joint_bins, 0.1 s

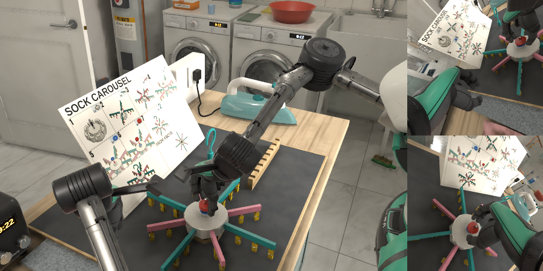R joints 117 15 -105 103 74 -97 124, 481 -2 93, 0 0 -100, 79 -61 0, 40, tips 15 19 124, 23 74 125, 6 75 125, -10 40 65, -21 39 58. L joints 72 46 -43 90 82 -80 -19, 579 188 132, 0 0 -100, -61 79 0, 24, tips 15 -27 124, 23 -67 125, 6 -66 126, -10 -40 66, -22 -39 60. Torso joints 224. Base. Camera 201 556 648, 39 -76 -52, -89 -46 0

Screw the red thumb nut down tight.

129 144 125 141 117 155 91 107 128 128 128 128 128 128 128 128 128 128 128 128 128 128 129 127 128 128 128 128 129 128 64 128 128 128 128 128 128 128 128 128 128 128 128 128 128 128 129 128 128 128
